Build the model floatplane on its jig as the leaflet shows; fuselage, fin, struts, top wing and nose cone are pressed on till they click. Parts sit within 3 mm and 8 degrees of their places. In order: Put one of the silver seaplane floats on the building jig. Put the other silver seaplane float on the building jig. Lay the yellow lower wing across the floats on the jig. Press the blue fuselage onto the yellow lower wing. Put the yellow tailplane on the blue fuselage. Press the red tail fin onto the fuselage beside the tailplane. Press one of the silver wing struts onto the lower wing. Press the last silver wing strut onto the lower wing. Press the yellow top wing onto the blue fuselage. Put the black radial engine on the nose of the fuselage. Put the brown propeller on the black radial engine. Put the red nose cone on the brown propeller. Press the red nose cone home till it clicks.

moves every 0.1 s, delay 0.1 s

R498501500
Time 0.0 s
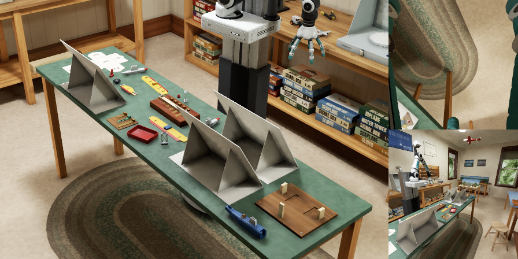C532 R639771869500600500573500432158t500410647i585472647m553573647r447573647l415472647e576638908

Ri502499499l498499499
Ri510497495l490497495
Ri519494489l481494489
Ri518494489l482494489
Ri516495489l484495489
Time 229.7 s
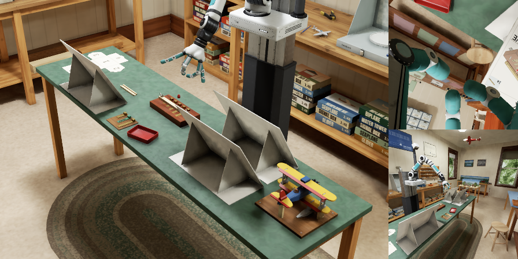C532 R487769804455582465532478408024t500480632i612464629m512516632r488516633l391465633e553652888

B505434501
B505436501
B505439500
B505443500
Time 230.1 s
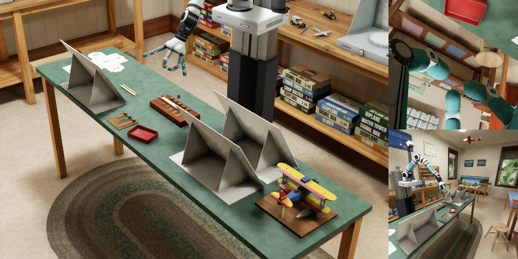C532 R465769822455582464532478408024t500480632i612464629m512516632r488516633l391465633e531652907

B505448500
B504452501
B504456501
B503461500
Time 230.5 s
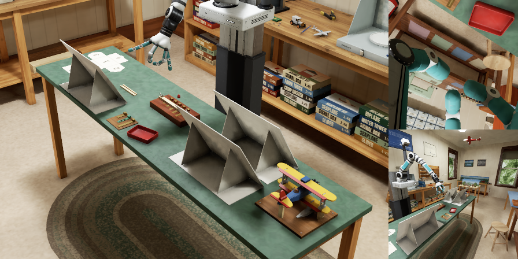C532 R447769836455582464532478408024t500480632i612464629m512516632r488516633l391465633e513652921

B503466500
B502471500
B502477500
B502483500
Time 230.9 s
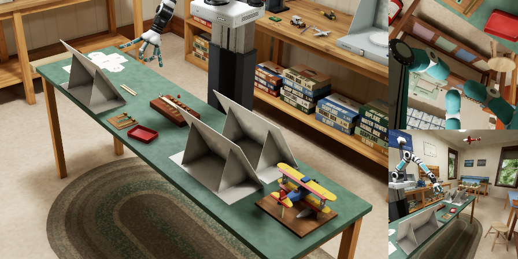C532 R436769845455582464532478408024t500480632i612464629m512516632r488516633l391465633e501652931

B501488500
hold
hold
hold
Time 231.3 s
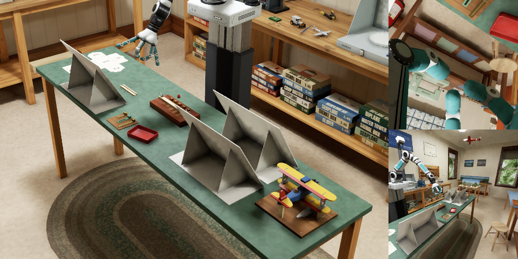C532 R433769848455582464532477408024t500480632i612464629m512516632r488516633l391465633e496652935

hold
hold
R492506508499503497500
R485511518499507493500
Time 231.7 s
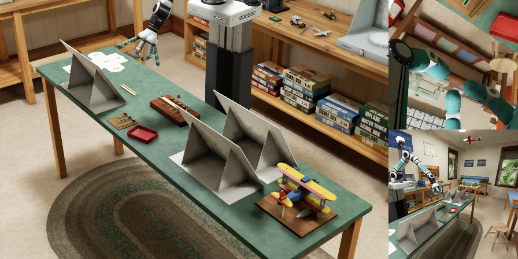C532 R433769848455582464532477408024t500480632i612464629m512516632r488516633l391465633e497652934

R478516528499511490500
R474519534499513489500
R471521539499513489500
R470522541499512490500
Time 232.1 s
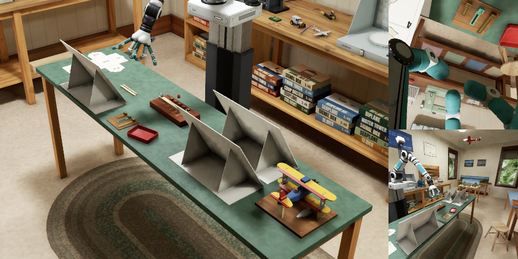C532 R424776861462587470512472405024t500480632i612464629m512516632r488516633l391465633e491652937

R471523542500512491500
R471523541500511491500
R471523541500510492500
R471523542500510493500
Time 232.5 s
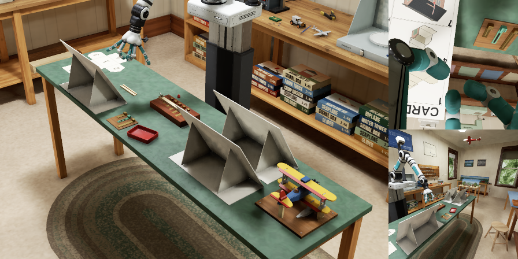C532 R412785880470592475491471405024t500480632i612464629m512516632r488516633l391465633e481655941

R471523542501510493500
R471523541501510493500
R471523541501510494500
R471523541501510494500
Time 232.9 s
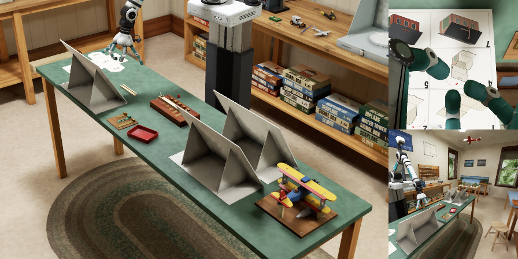C532 R400795898476595480474474407024t500480632i612464629m512516632r488516633l391465633e470660947

R472524541501511494500
R471524541501511494500
R471524541502511494500
R472524540502511494500
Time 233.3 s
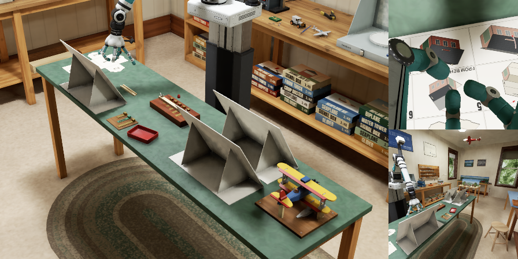C532 R388805917482597484457478412024t500480632i612464629m512516632r488516633l391465633e460668953

R472524540502510495500
R472524541502510495500
R472525541503510495500
R472524539503509496500
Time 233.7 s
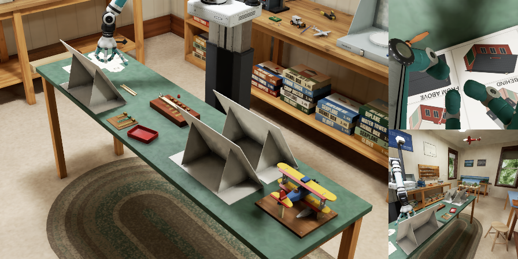C532 R376815935489599489443485420024t500480632i612464629m512516632r488516633l391465633e450679961

R475522535502508496500
R479520530502508497500
R483517524502506498500
R486515517502504498500
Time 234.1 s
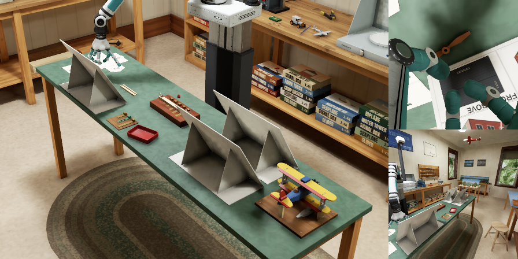C532 R367823950494600493433491427024t500480632i612464629m512516632r488516633l391465633e443692968

R491515507501503499500
R496516499
R498511497
hold
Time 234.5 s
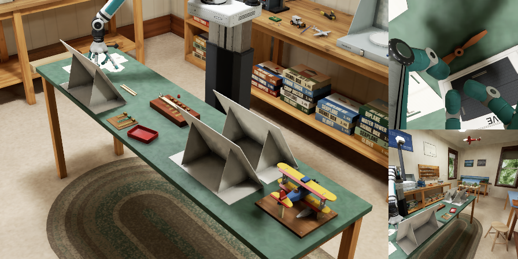C532 R364829953495600494430493429024t500480632i612464629m512516632r488516633l391465633e440700970

hold
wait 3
R499503498
R498504497
hold
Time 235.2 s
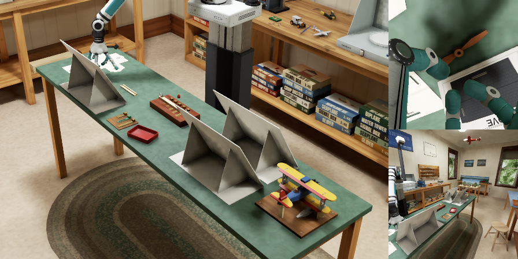C532 R364829953495600494430492429024t500480632i612464629m512516632r488516633l391465633e440701969

hold
R499504499
R500511497
R500519495500501500500
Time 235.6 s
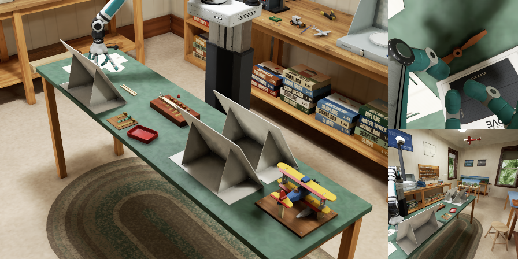C532 R364830953495600494430492429024t500480632i612464629m512516632r488516633l391465633e440702969

R500523494
R500523495
R499522495
R498521496
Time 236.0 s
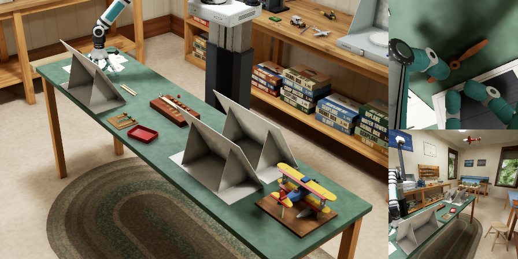C532 R364838951495600494429492430024t500480632i612464629m512516632r488516633l391465633e439709968

R499518497
R499512498
R498506499
hold
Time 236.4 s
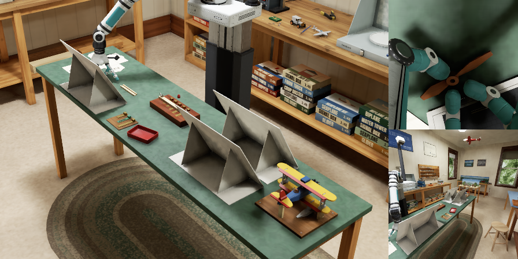C532 R364845950495600494429492430024t500480632i612464629m512516632r488516633l391465633e439715967

hold
hold
Rt500503500m498497500r502497500
Rt500505500m497496500r503496500
Rr503496500
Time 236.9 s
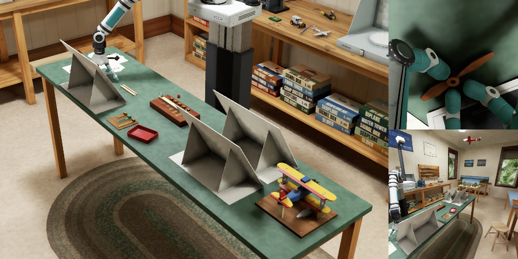C532 R364845950494600494429492430021t500482632i612464629m511515633r489515633l391465633e439715968

Rt500505500m497496500r503496500
Rt500505500m497496500r503496500
Rt500505500m497496500r503496500
Rt500501499i500500501m499499499r502498499l497499497
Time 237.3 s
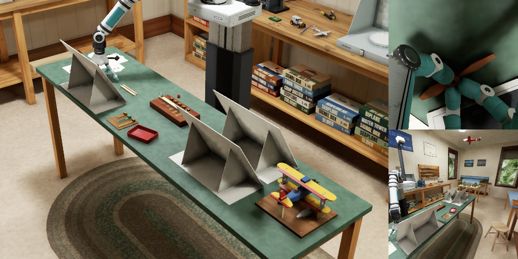C532 R364845950494600494429492430010t500487633i612464629m508510633r492511633l391465633e439715968

Rt500502497i497501503m498498497r502497497l499500499
Ri495501504l501500501
Rt500504498i494502505m498497498r503496497l501500501
Ri494502505l501500501
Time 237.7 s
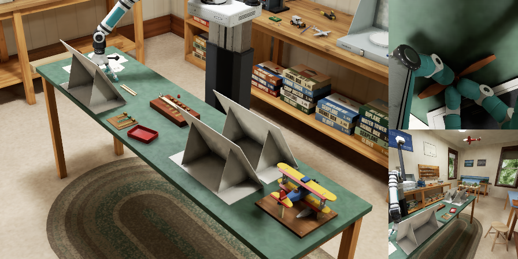C532 R364845950494600494429492430009t500487632i609465632m507510632r492510633l392465634e439715968

Ri495502504l502501502
Rt500505498i494502504r503496497
R499499499t500505497i494502504l503501502
R499491500i494502504r503495496l503501502
